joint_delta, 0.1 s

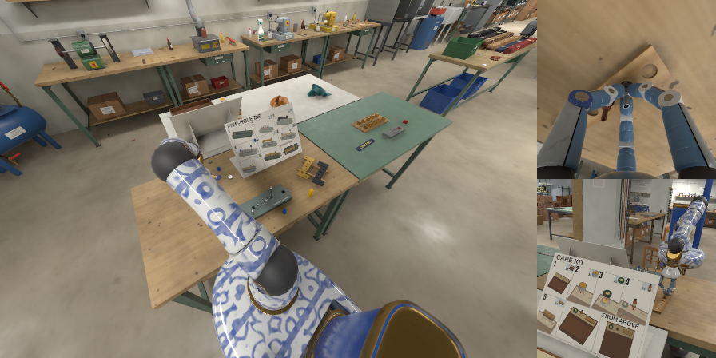R joints -7 55 -28 83 30 50 -120, 594 -98 34, 0 0 -100, 1 100 0, 7, tips 0 -11 146, 10 6 147, -11 6 147. Torso joints 590. Base. Camera -7 94 761, 44 -48 -76, -74 -68 0

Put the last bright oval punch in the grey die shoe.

R500500500500500500500493t500508496i489494494m511494494
